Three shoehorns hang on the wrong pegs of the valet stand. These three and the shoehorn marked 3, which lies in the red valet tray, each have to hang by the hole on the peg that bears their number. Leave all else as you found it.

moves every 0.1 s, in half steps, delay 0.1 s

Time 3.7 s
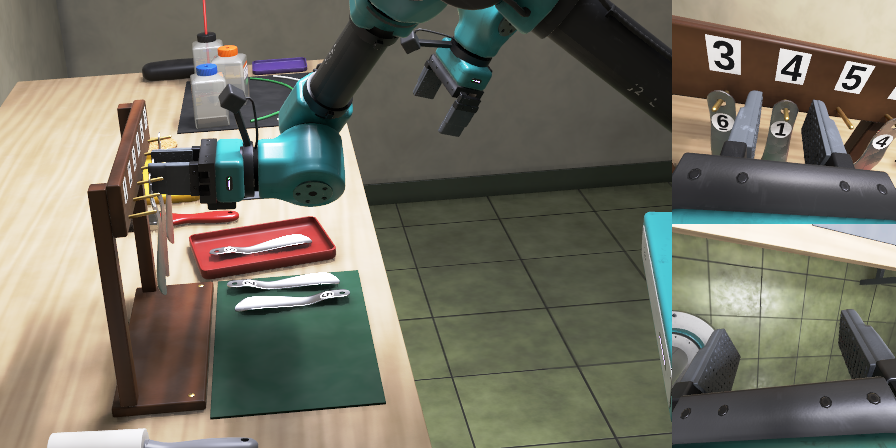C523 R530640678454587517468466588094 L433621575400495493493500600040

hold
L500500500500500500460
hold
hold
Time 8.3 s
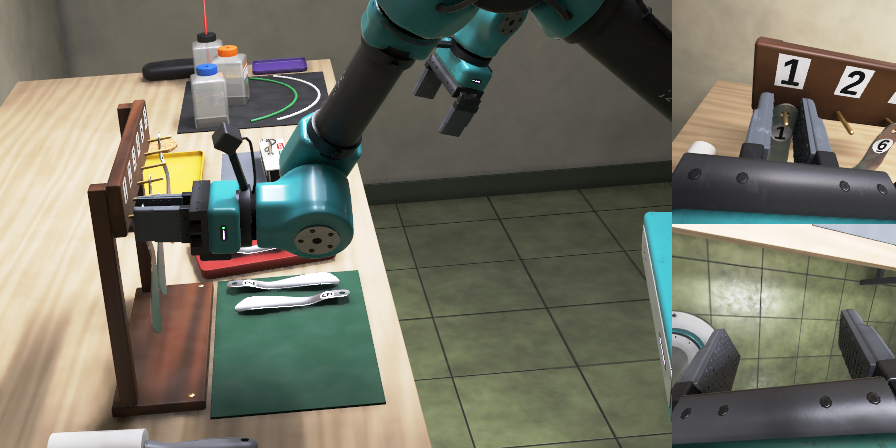C523 R530640678454587517468466588094 L436621536400495493493500600021

hold
L500500500
hold
L500500500500500500519
hold
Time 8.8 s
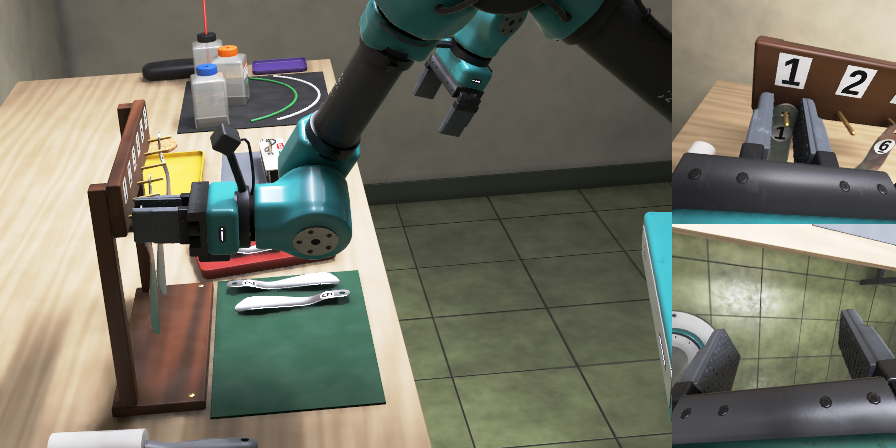C523 R530640678454587517468466588094 L436621536400495493493500600021

hold
hold
hold
hold
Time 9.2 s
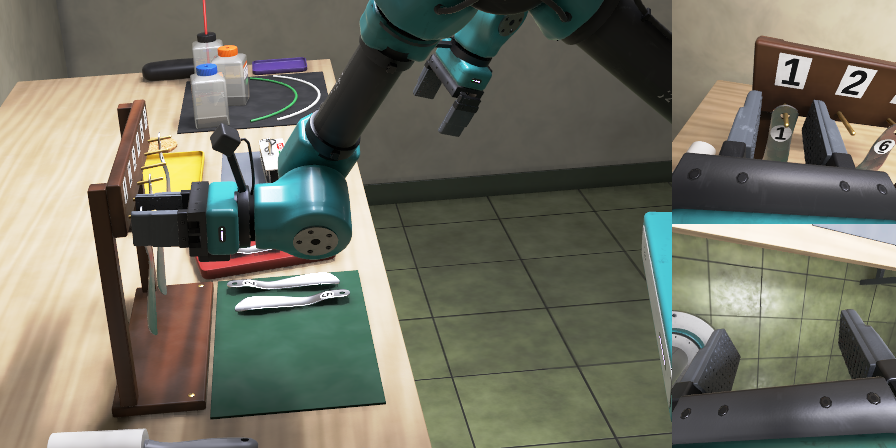C523 R530640678454587517468466588094 L436621536400495493493500600040

L506500500
L513500500
L523500501
L531500503
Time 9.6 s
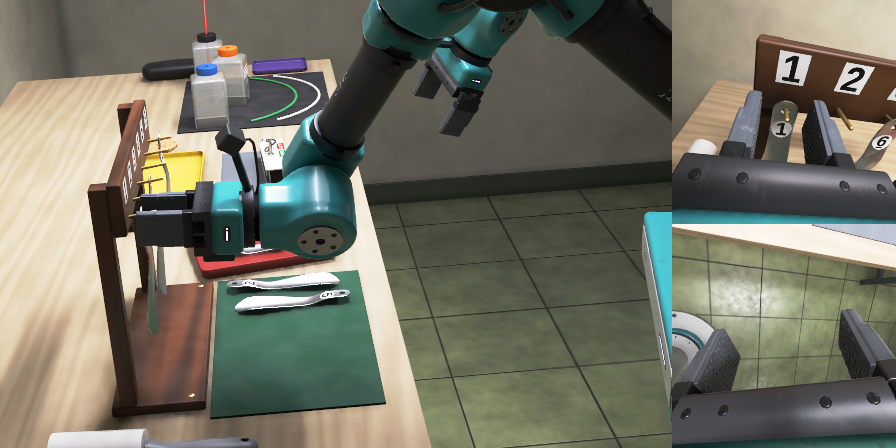C523 R530640678454587517468466588094 L437621536400495493493500600040

L539498507
L540498515
L530498536
L516498558
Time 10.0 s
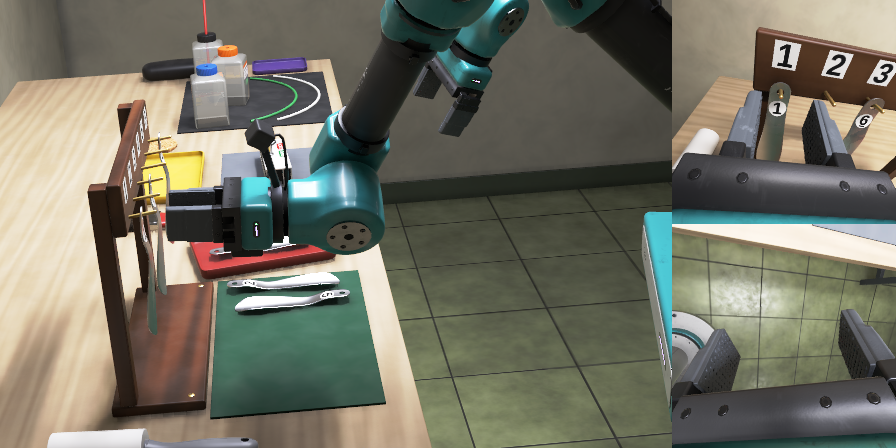C523 R530640678454587517468466588094 L446620540400495493493500600040

L503496584
L493494599
L490492604
L489494606
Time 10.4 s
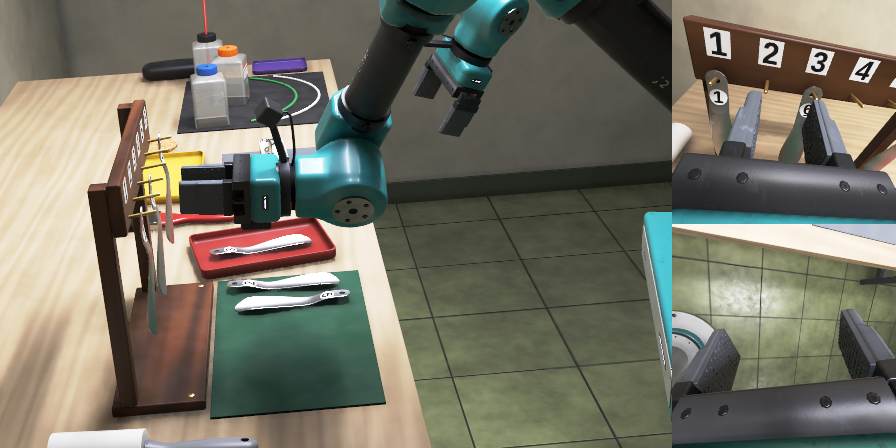C523 R530640678454587517468466588094 L446619561400495493493500600040

L487494605
L488494607
L489492609
L489492606
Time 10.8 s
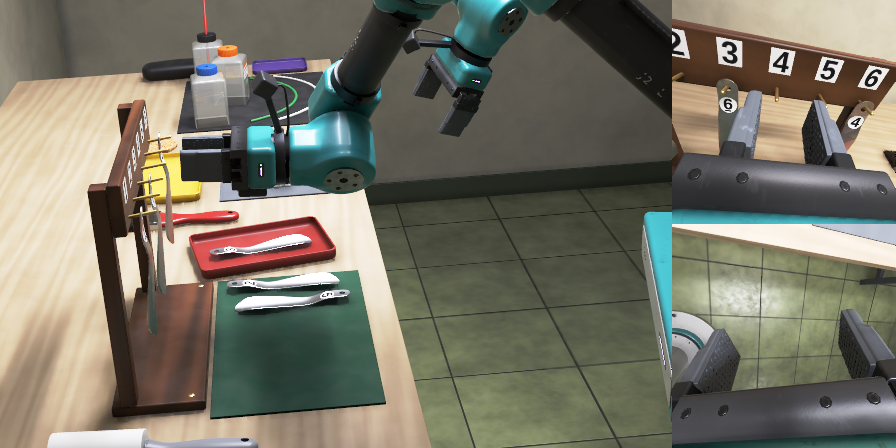C523 R530640678454587517468466588094 L443618584400495493493500600040

L489494590
L492496572
L494498550
L497498531
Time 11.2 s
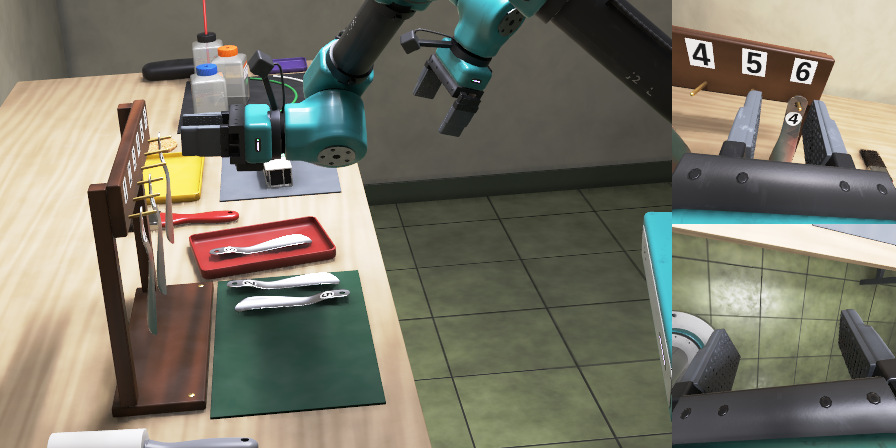C523 R530640678454587517468466588094 L442617600400495493493500600040

L498500514
L500498506
hold
hold
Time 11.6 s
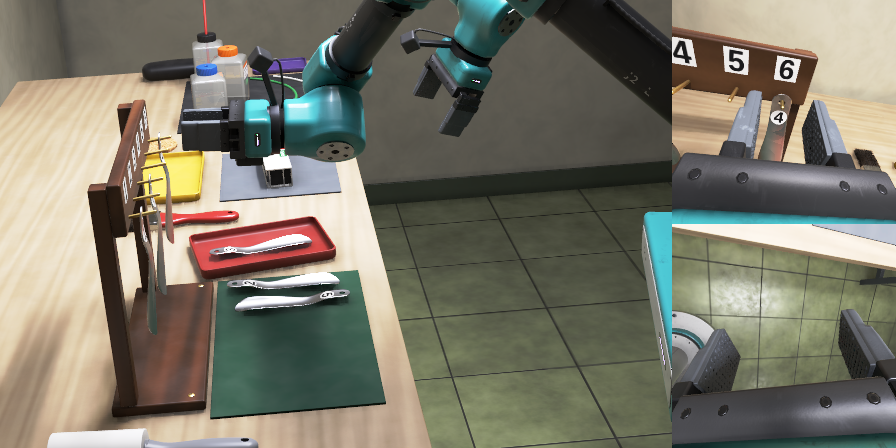C523 R530640678454587517468466588094 L442617602400495493493500600040

L498502499
L496504499
L493510499
L488512498
L484514500
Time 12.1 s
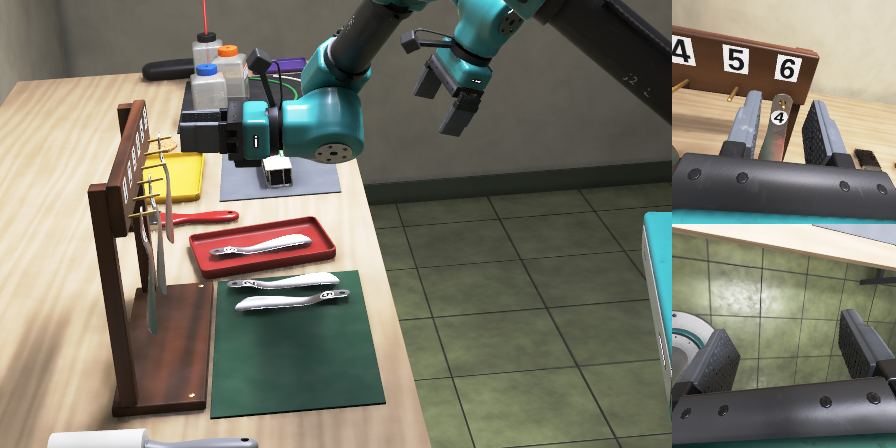C523 R530640678454587517468466588094 L440618602400495493493500600040

L482516500
L479514498
L476508498
L476504498
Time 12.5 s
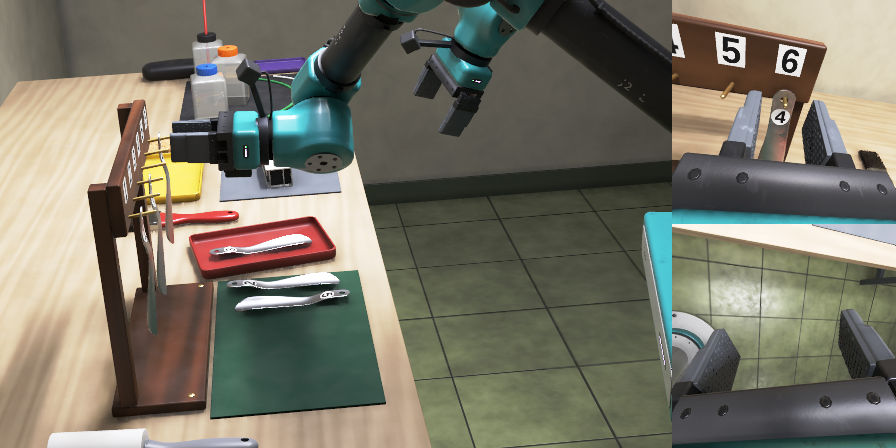C523 R530640678454587517468466588094 L436621601400495493493500600040

L477502499
L483500499
L490498499
L496500499
